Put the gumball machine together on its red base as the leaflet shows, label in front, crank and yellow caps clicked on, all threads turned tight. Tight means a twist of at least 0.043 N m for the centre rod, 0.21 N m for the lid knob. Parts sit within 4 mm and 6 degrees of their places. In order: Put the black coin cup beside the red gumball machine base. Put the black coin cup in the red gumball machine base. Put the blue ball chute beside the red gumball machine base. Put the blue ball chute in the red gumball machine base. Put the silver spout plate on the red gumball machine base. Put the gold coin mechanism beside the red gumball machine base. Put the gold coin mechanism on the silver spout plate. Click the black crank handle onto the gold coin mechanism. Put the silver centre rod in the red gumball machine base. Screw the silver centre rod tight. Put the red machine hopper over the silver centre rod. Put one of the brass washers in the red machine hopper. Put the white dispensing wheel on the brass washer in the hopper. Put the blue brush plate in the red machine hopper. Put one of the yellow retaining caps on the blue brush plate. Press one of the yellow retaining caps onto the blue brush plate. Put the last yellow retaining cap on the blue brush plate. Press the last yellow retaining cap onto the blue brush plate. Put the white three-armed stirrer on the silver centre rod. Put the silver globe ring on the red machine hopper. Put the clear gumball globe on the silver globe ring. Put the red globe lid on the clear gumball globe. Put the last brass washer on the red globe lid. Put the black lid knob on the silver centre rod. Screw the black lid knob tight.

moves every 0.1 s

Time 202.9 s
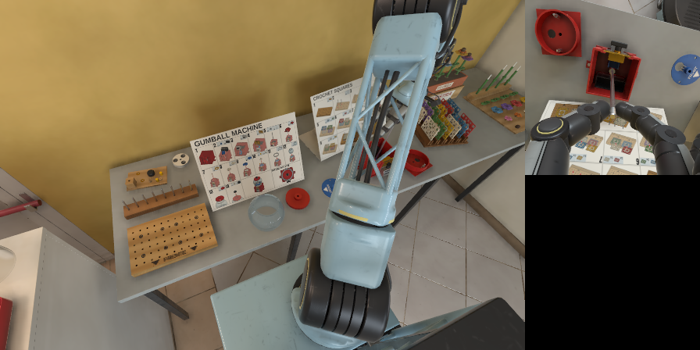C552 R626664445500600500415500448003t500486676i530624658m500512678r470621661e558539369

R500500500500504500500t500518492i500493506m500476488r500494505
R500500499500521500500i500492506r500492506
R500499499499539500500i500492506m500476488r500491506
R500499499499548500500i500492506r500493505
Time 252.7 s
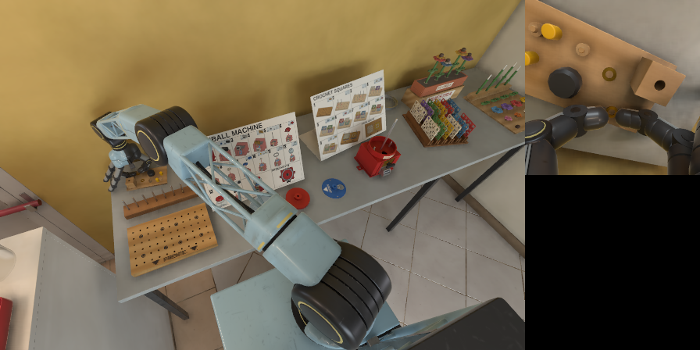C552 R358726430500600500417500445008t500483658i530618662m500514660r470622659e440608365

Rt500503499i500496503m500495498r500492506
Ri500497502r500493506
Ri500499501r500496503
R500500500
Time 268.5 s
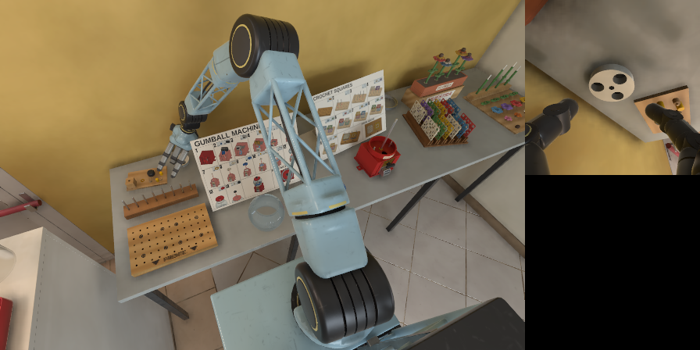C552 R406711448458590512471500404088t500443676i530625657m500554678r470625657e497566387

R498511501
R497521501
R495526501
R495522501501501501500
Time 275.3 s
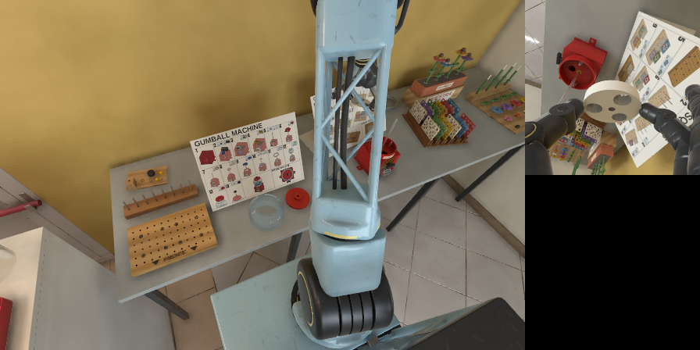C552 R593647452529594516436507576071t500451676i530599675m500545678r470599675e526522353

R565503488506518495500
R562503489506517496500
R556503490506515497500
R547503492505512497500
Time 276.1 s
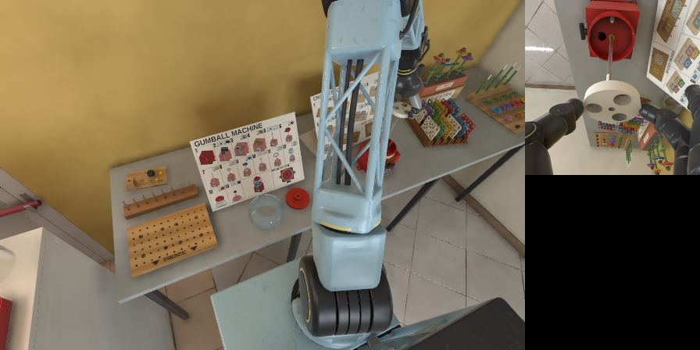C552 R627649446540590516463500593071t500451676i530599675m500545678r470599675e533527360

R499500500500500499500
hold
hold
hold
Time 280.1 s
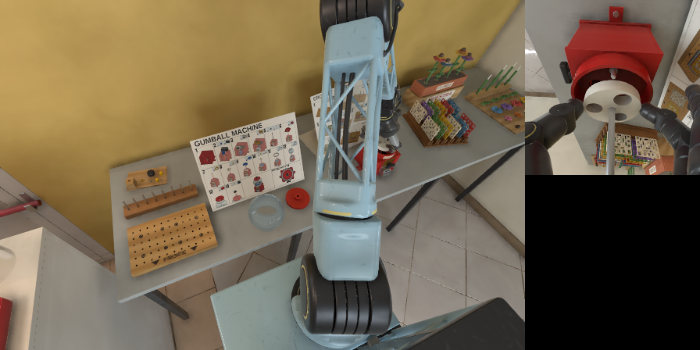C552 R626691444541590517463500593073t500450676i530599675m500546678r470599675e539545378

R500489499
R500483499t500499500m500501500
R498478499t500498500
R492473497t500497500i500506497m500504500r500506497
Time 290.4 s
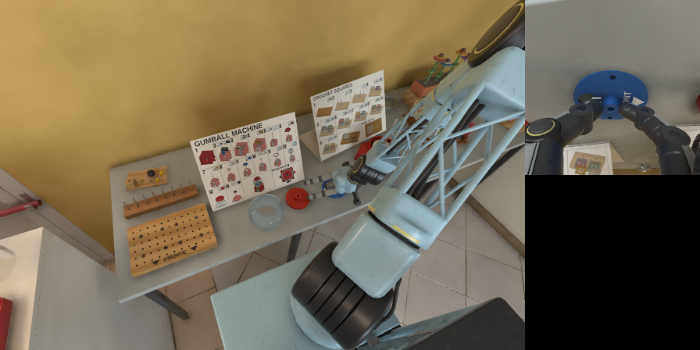C552 R575723409489591541402498479020t500476676i530625657m500518678r470621660e601549354

Rt500508498i500493506m500492497r500496503
Rt500506498i500491508m500494498r500493505
Rt500504499i500492507m500496499
Rt500503499i500496503m500497499r500501500
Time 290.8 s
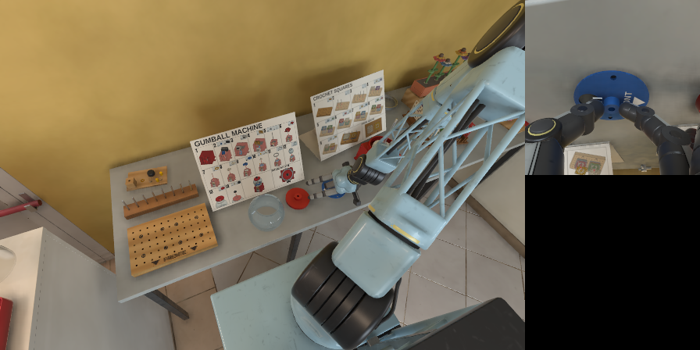C552 R575723409489591541402497479018t500477676i530618663m500518678r470610669e601549354

Rm500496498
Rt500504499m500494498
R500495500i500495504m500493498r500499501
R500485499t500505498i500493505m500492497r500494504
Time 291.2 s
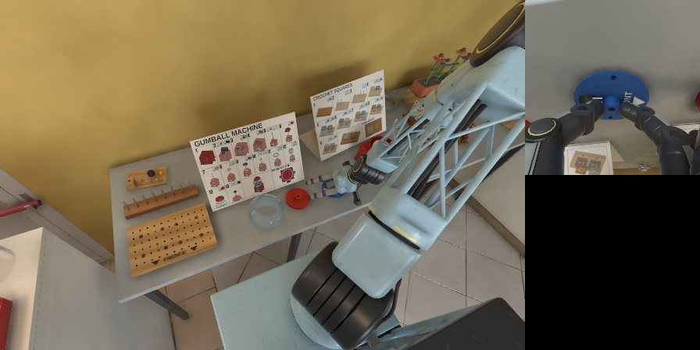C552 R575722408489591541402497479018t500477676i530615666m500518678r470614666e601549353

R500478498499506502500t500504499m500494498r500495504
R500476497496514505500t500503499i500500499m500496499r500500499
R502476498492523508500i500501499r500502498
R503475500490529510500i500499500m500495498r500504497
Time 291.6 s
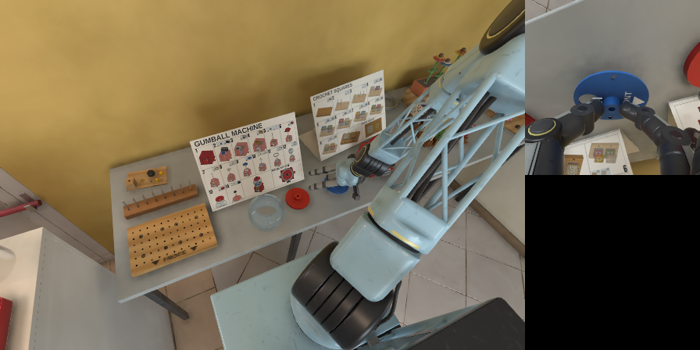C552 R576712408491593537401489503018t500477676i530611667m500519678r470608670e596540347

R504474501489533511500t500504499i500495503m500494498r500505496
R506474501489535511500i500494504m500493498r500505496
R507475502489535511500t500505498i500493504m500492497r500501499
R508475503490535510500t500506498i500493504r500501499
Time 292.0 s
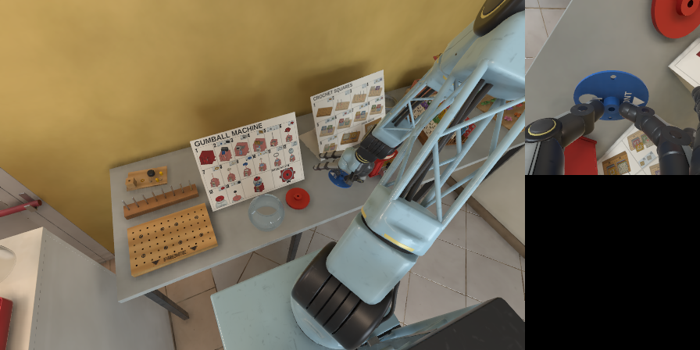C552 R578701408491596527418478552018t500478676i530604672m500518678r470608670e585530343

R509476503490535509500i500493503m500492497r500501499e456481503
R509476504489535508500i500493503m500491497r500501499e453483507
R508476504489536508500i500494503e455487507
R510476504490536507500e459490507
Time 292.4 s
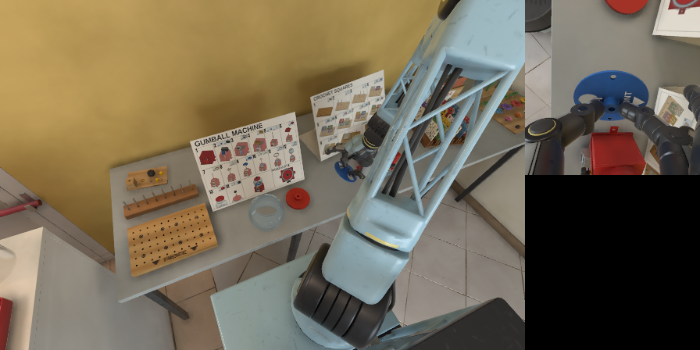C552 R582691409491598518458480589017t500478676i530596675m500518678r470603673e569523344

R511476504490536507500
R511477504489536506500
R511477504489536506500
R512477504490536505500
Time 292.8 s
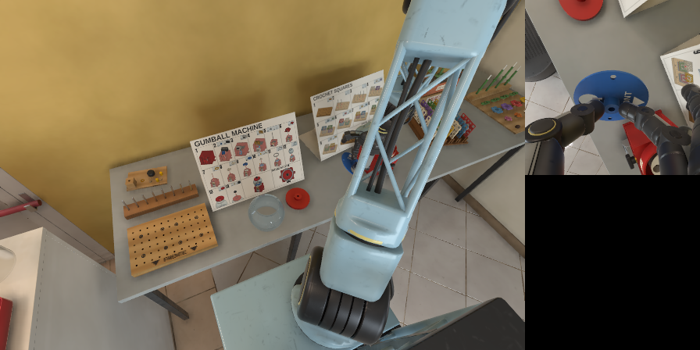C552 R586681410488599510510491599017t500478676i530595676m500518678r470603673e556521346

R512477504490536504500
R512478505489536504500
R512478506489536504500
R513478506489536504500
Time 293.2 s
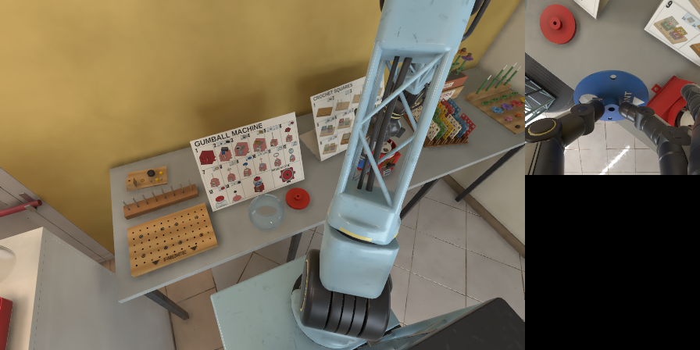C552 R591672412485599502558507581017t500478676i530595676m500518678r470603673e549521349

R514478507489536503500
R514480509489537503500
R515482511489537503500
R517483512488536503500
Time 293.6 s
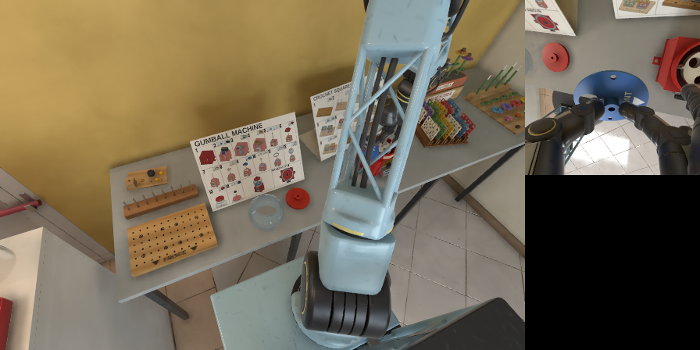C552 R597663416480598496590520538017t500478676i530595676m500518678r470603673e546524354

R518484513488535502500
R517485515488536501500
R517486515487536501500
R518487516487535501500
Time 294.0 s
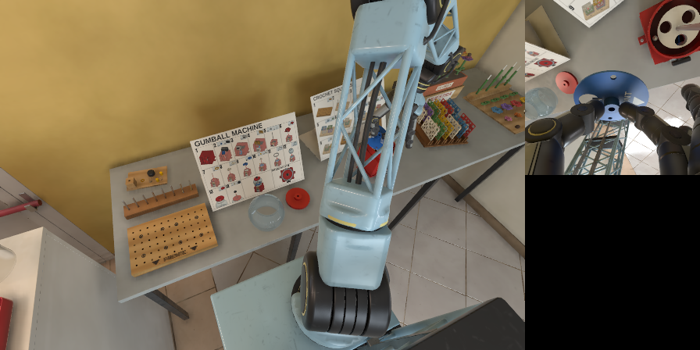C552 R604657422475596490596524485017t500478676i530595676m500518678r470603673e546530363

R519489517486535501500
R520490518486535501500
R520492518486535500500
R520494519485534500500e512532527
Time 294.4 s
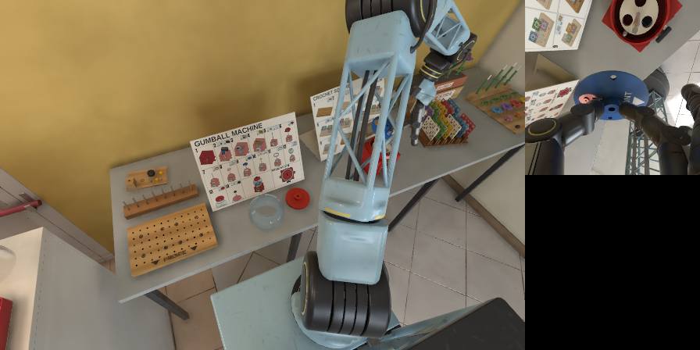C552 R612653429468594486575516436017t500478676i530595676m500518678r470603673e549541373

R519497519485532500500e513534526
R517501518487528500500
R514502514489523499500
R511502511491519499500
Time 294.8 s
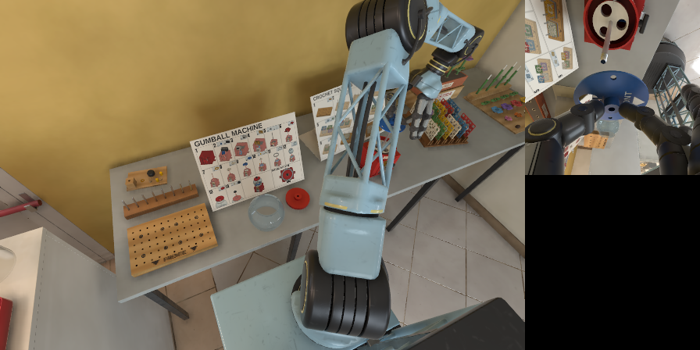C552 R618652436463591482546501411017t500478676i530595676m500518678r470603673e555553382

R507502508494513500500
hold
hold
Rt500505499m500493498
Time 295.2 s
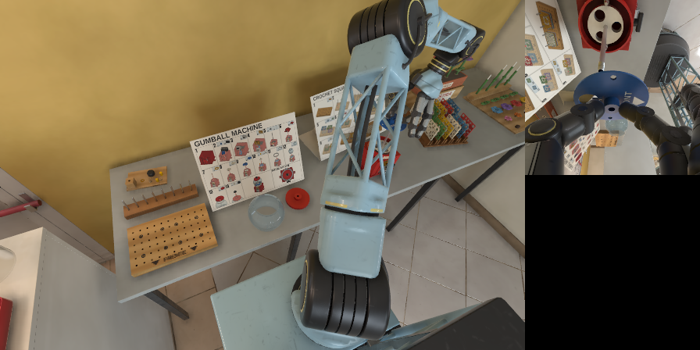C552 R620653437461590481539498408017t500478676i530595676m500518678r470603673e557557384

Rt500503500i500505498m500496499r500508495
R505500505t500503499i500509495r500510493
R513500512499500499500i500511494r500511493
R518500516i500509495r500508494
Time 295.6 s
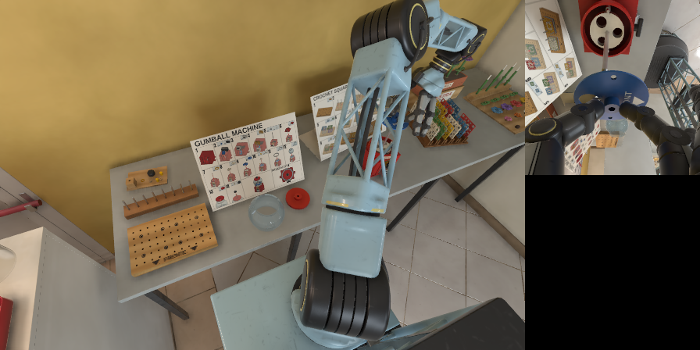C552 R623653440462590481539497408018t500478676i530604671m500519678r470611668e560560385

R518501517499500499500
R513503512
R507506507500501499500i500502498m500495498r500499501
R503508503
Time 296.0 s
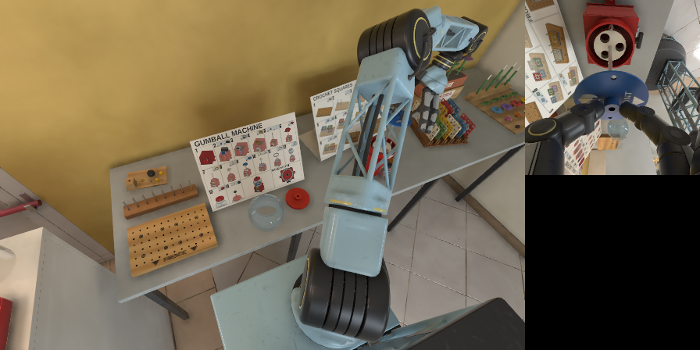C552 R628654445463591480538495408018t500478676i530608669m500519678r470615665e565566387

R500508501
R500507500i500502499r500502498
hold
hold
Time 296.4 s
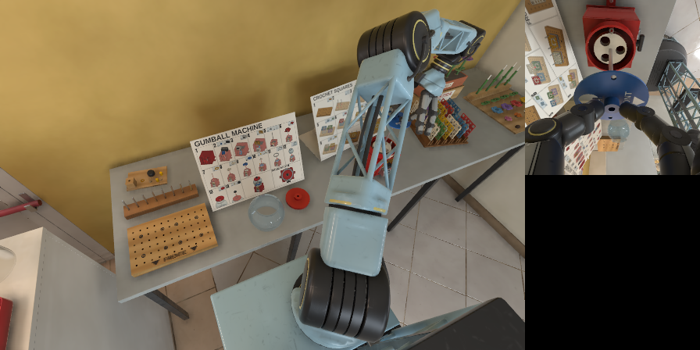C552 R628657445463591480538495408018t500477676i530611667m500519678r470612668e566568388

hold
R499504500
R500509500
R500511500
R500507500
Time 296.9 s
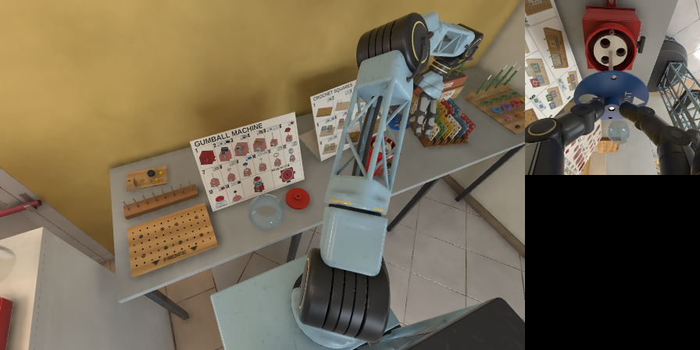C552 R628660445463591480538495408018t500477676i530611668m500519678r470611668e566569388

R500503499
hold
R500500500
hold
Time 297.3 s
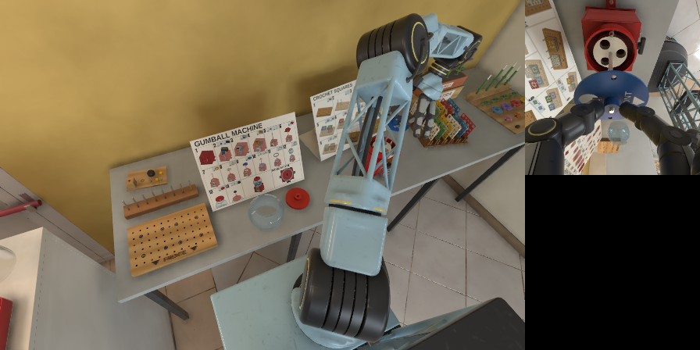C552 R628661445463591480538495408018t500477676i530611668m500519678r470611668e566569388

R499502500
R500514500
R500527500
R500537500
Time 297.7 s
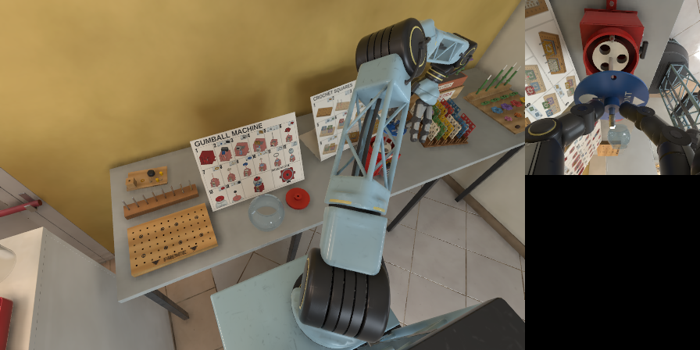C552 R628668445463591480538495408018t500477676i530611668m500519678r470611668e566571389

R500540499e500520509
R500540499
R500538500
R501531500
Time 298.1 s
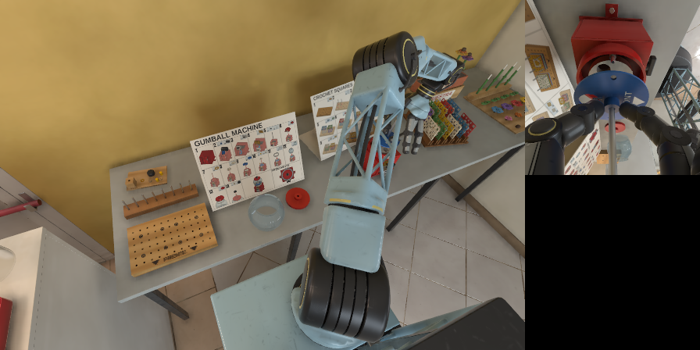C552 R628684445462590480538495408018t500477676i530611668m500519678r470611668e567579393

R500525500i500499501m500494498
R500518500t500504499i500497502m500493498r500504497
R500512500t500503499m500495498
R500505500i500499500
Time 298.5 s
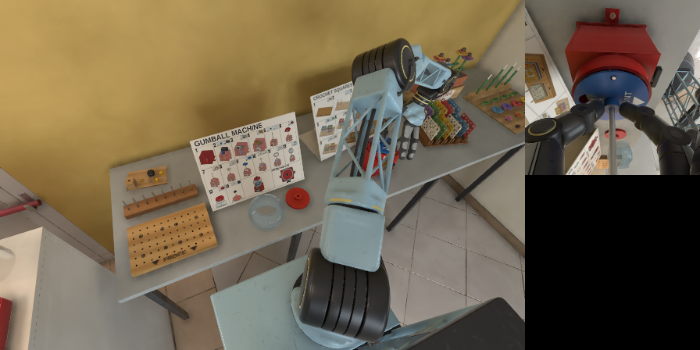C552 R628691445463591480538495408018t500477676i530608669m500519678r470612667e568584394

Ri500501499r500504497
Rr500504497
hold
R500500499
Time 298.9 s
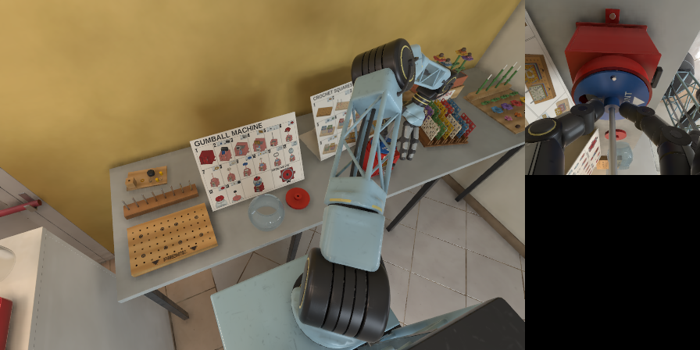C552 R628691445463591480538495408018t500477676i530609668m500519678r470615665e568584394

R500503500
R500506500
hold
hold
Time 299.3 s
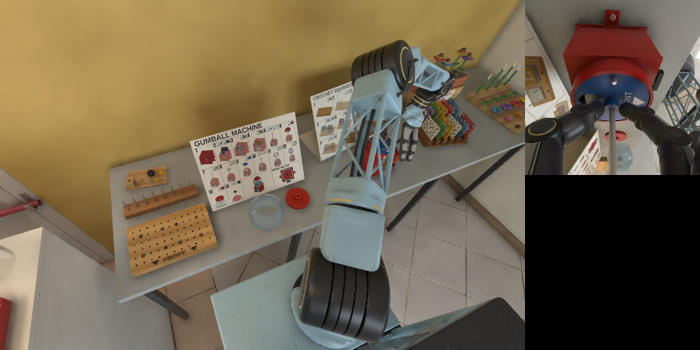C552 R628693445463591480538495408018t500477676i530609668m500519678r470616665e568584394

hold
Rt500502499i500501500m500496499
R500498500t500501500m500499500
R500494500t500499500i500499500m500501500r500501500
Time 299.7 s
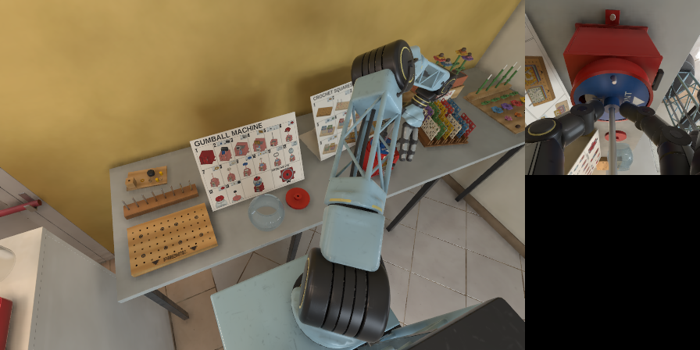C552 R628692445463591480538495408019t500477676i530610668m500519678r470616665e569584394

R500489500
R500483500t500499500m500501500
R502478500t500497500i500505497m500503500r500503498
R508473504t500495500i500510493m500506500r500506495
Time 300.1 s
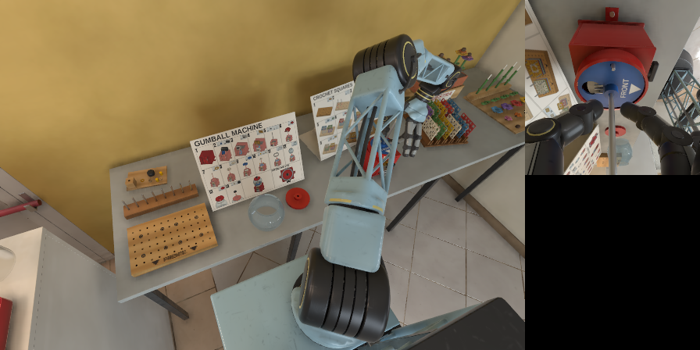C552 R629685445463591480538495408023t500475676i530611667m500521678r470617663e568581393

R515472508t500496500i500512492r500506495
R521474511r500506495
R521480511i500506495
R514489507i500504497
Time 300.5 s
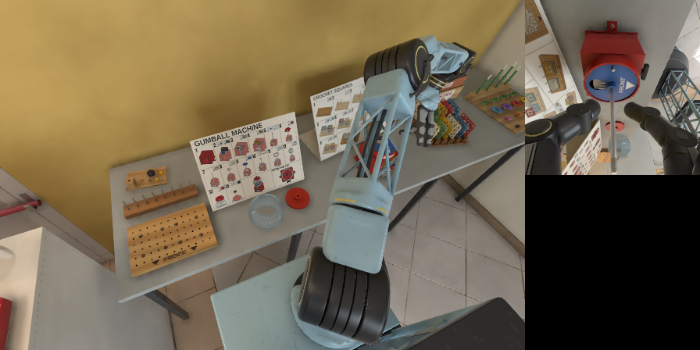C552 R636675449463591480538495408030t500472676i530622659m500525678r470624658e575582391

Rr500501499
hold
hold
R500499500
Rt500491503m500509503r500502498
